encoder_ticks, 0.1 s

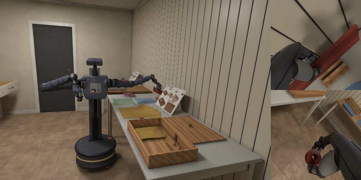R joints 86 55 -61 127 75 -88 49, 461 -165 193, 0 0 -100, 94 35 0, 38, tips 15 20 124, 23 73 126, 6 73 125, -10 43 56, -22 42 51. L joints 107 129 -67 54 58 -74 1, -80 889 132, 0 0 -100, -9 -100 0, 1, tips 16 -38 124, 20 -56 126, 4 -54 125, -12 -51 121, -27 -51 109. Torso joints 572. Base. Camera 1984 -92 605, -94 29 -21, 28 96 4
3029,2677,1354,3498,2905,1047,2605,38,15,20,124,23,73,126,6,73,125,-10,43,56,-22,42,51,3260,3518,1289,2659,2703,1205,2063,1,16,-38,124,20,-56,126,4,-54,125,-12,-51,121,-27,-51,109,572,0,0,2048

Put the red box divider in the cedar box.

3028,2677,1354,3498,2906,1048,2605,22,17,30,122,23,69,125,6,68,124,-10,44,55,-21,42,51,3229,3530,1329,2710,2712,1158,2083,0,19,-72,107,20,-36,116,4,-46,121,-11,-48,120,-27,-51,109,572,0,0,2048
